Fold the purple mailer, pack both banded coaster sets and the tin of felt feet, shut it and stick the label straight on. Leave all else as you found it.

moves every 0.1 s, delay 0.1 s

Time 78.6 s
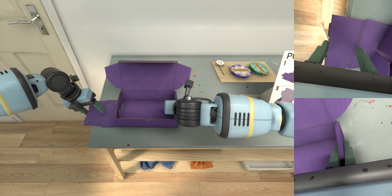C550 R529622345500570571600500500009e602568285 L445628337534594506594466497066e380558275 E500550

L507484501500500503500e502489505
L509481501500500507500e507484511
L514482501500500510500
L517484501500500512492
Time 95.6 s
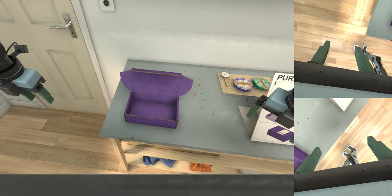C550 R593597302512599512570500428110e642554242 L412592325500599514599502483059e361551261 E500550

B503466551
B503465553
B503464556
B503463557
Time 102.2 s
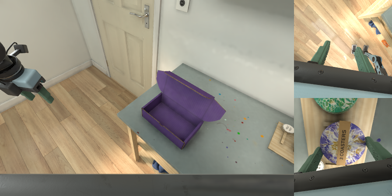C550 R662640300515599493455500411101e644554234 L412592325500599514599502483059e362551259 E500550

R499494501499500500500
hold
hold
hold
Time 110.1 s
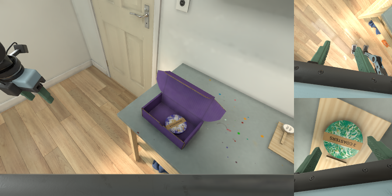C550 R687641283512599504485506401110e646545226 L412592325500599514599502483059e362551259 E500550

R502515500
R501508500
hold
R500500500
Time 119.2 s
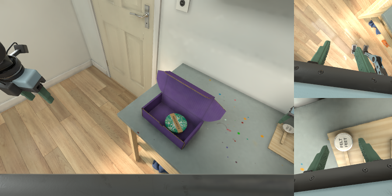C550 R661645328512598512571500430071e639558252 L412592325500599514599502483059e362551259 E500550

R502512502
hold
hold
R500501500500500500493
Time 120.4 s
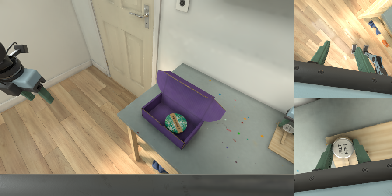C550 R662650329512598513571500430046e637562254 L412592325500599514599502483059e362551259 E500550

hold
R500499500500500500493
R500495500
R500488501
R498478503
R496473505
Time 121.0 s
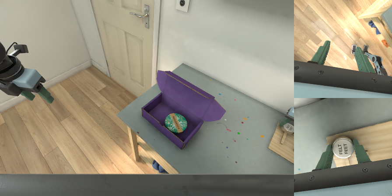C550 R662647329512598513571500430046e638561253 L412592325500599514599502483059e362551259 E500550

R496482504
R498495501
hold
hold
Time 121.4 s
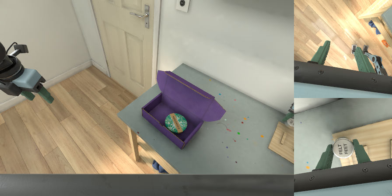C550 R660640330512598512571500430046e639558252 L412592325500599514599502483059e362551259 E500550

hold
hold
R488475495
R474451490
R466442486
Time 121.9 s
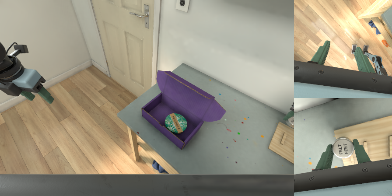C550 R657633329512598513571500430046e640556250 L412592325500599514599502483059e362551258 E500550

R462446484
R460448485500500500500
R458453485
R449467484499500499500
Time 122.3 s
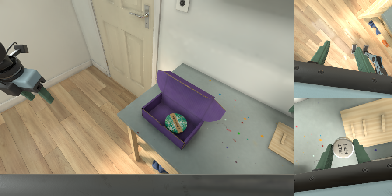C550 R640609322513598514571501430046e644547239 L412592325500599514599502483059e362551259 E500550

R440483485
R435495487e498500511
R433502487500500500500
R434504488
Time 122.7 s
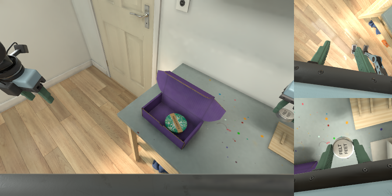C550 R614603316514598513571500429046e644546240 L412592325500599514599502483059e362551259 E500550

R434506487
R435504488
R434504488501499500500e481511543
R434505489e475512548
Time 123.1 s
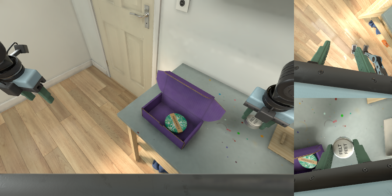C550 R585605310514598513571500430046e640550253 L412592325500599514599502483059e362551259 E500550

R435507493500500500500e467515552
R439515507e459519552
R446522524e455520547
R451527534500500500500e454519540
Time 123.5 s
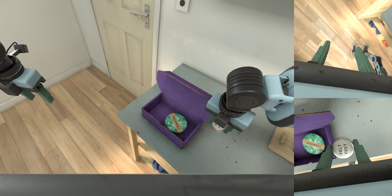C550 R557610311514598514571499430046e625557276 L412592325500599514599502483059e362551259 E500550

R455529539e454518533
R457532540e454518527
R461535537e456518521
R473540526e467518511
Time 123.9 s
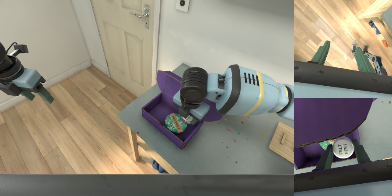C550 R537623327515598513571499430046e604565291 L412592325500599514599502483059e362551259 E500550

R486544515e480519502
R496538506
R500528502501500500512
R501515501
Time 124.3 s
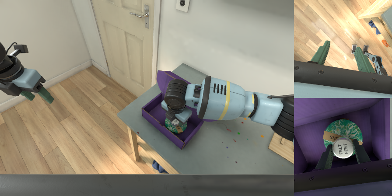C550 R531640333515598514571499430047e593573294 L412592325500599514599502483059e362551259 E500550

R501505500
hold
hold
hold
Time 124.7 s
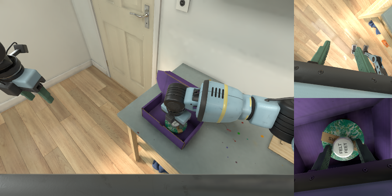C550 R531642333515598515571500430058e593575293 L412592325500599514599502483059e362551259 E500550

hold
hold
R501500500
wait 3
R498473497
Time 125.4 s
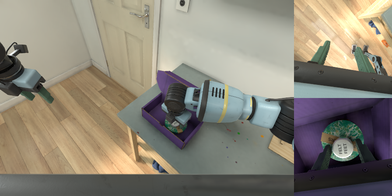C550 R532642333515598515571500430058e593575293 L412592325500599514599502483059e362551259 E500550

R497446492500498500494e508476506
R503438487501491500500e517469504
R512442481501484500493e526470497
R520447476501478499493e533472491
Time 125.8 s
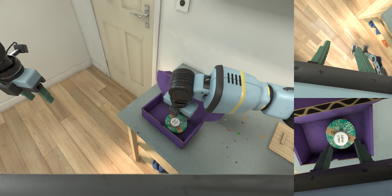C550 R532621328513598517577501437050e597566294 L412592325500599514599502483059e362551259 E500550

R525448473501474499500e537471485
R527451472501472499492e538472480
R527448472501472499500e538470476
R526450471501472499493
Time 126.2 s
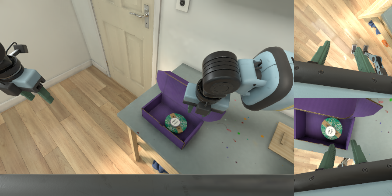C550 R543598317506597524596501471037e613554288 L412592325500599514599502483059e362551259 E500550

R524454473501474499500
R515472484500484499500
R505491495
R500499500
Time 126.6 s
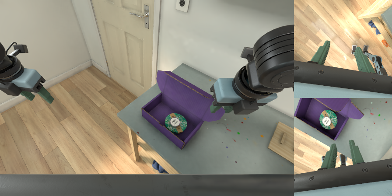C550 R551583308500596526600500500030e625544278 L412592325500599514599502483059e362551259 E500550

R500500500
hold
B500502496
B500506490
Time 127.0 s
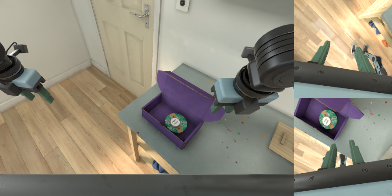C550 R551583307500597526600500500030e625544278 L412592325500599514599502483059e362551259 E500550

B501511482
B502516475
B502519469
B502523463
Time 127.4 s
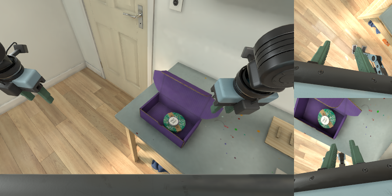C550 R551583307500597526600500500030e625544278 L412592325500599514599502483059e362551259 E500550

B502526458
B503529452
B504531448
B504534444
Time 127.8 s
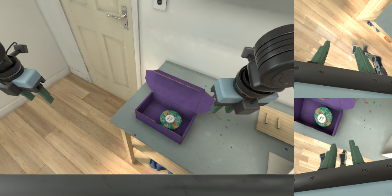C550 R551583308500597526600500500030e625544278 L412592325500599514599502483059e362551259 E500550

B504536441
B504537440
B504536440
B504537439
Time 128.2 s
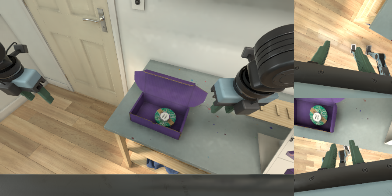C550 R551583307500597526600500500030e626544280 L412592325500599514599502483059e363551256 E500550

B504536439
B504536441
B504534444
B504532448
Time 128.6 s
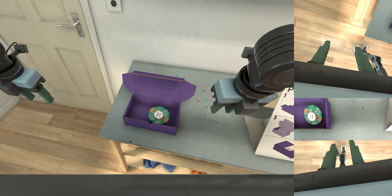C550 R551583307500597526600500500030e626544280 L412592325500599514599502483059e363551256 E500550

B504529451
B503526456
B502523462
B501519468
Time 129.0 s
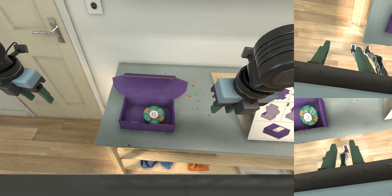C550 R551583307500597526600500500030e626544279 L412592325500599514599502483059e363551257 E500550

B501516475
B501511482
B501507488
hold
